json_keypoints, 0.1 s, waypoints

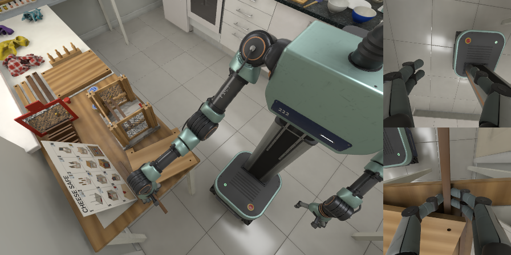R 577 -310 816, -1 0 -100, 100 -7 -1, 11, tips 0 -15 145, 12 13 146, -12 13 146. L 112 289 711, 0 0 -100, 0 -100 0, 90, tips 0 54 145, 12 -53 147, -12 -53 147. Base. Camera 566 -41 1734, -36 -36 -86, -69 72 -2
{"right": {"points": [578.4, -309.8, 936.2, 561.5, -308.8, 816.4, 592.2, -311.1, 816.0], "thumb": [0.0, -14.5, 145.0], "index": [11.5, 13.5, 146.0], "middle": [-11.5, 13.2, 146.0]}, "left": {"points": [111.8, 289.2, 830.8, 112.0, 234.4, 710.7, 111.8, 344.5, 710.9], "thumb": [0.0, 54.2, 145.3], "index": [11.5, -53.0, 147.0], "middle": [-11.5, -53.0, 147.0]}, "base": [0.0, 0.0, 0.000]}

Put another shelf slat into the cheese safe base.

{"right": {"points": [579.9, -297.7, 936.1, 567.8, -296.6, 816.3, 587.7, -298.1, 815.9], "thumb": [0.0, -6.5, 141.9], "index": [11.5, 7.1, 143.9], "middle": [-11.5, 6.8, 143.9]}, "left": {"points": [111.1, 288.3, 831.3, 111.3, 233.7, 711.1, 111.2, 343.7, 711.4], "thumb": [0.0, 54.1, 146.1], "index": [11.5, -53.3, 146.9], "middle": [-11.5, -53.3, 146.9]}, "base": [0.5, 0.5, 0.000]}
